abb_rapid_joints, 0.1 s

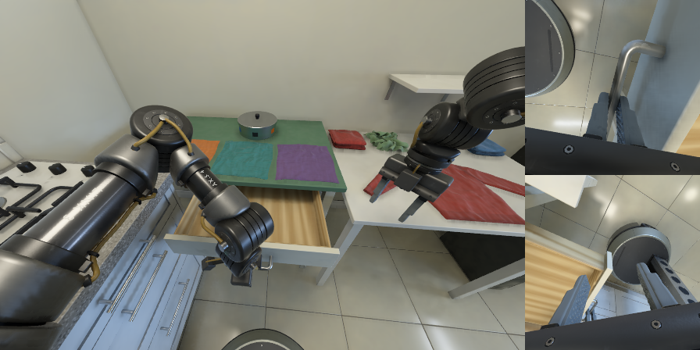R joints 137 51 -124 125 -72 34 36, 404 -323 971, -10 14 -98, -82 -57 0, 61. L joints 99 -7 -116 131 -72 -20 130, 352 39 759, 23 -2 -97, 97 -10 23, 12. Torso joints 615. Base. Head -1 41. Camera 136 -2 1319, 75 -2 -66, -2 -100 0
T_ROB_R: MoveAbsJ [136.8,51.3,-123.9,124.7,-71.6,33.5,36.1], vmax, fine, tool0;
T_ROB_R: g_MoveTo 61.3;
T_ROB_L: MoveAbsJ [98.8,-7.1,-115.6,130.8,-72.3,-20.3,129.8], vmax, fine, tool0;
T_ROB_L: g_MoveTo 11.8;
Set_torso [615.4];
Set_base [0.0,0.0,0.0];
Set_head [-1.2,41.3];

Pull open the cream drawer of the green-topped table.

T_ROB_R: MoveAbsJ [136.9,51.4,-123.8,124.9,-71.6,33.5,36.2], vmax, fine, tool0;
T_ROB_L: MoveAbsJ [98.7,-7.5,-115.2,131.3,-72.0,-18.7,130.6], vmax, fine, tool0;
T_ROB_L: g_MoveTo 7.9;
Set_base [0.1,0.0,0.0];
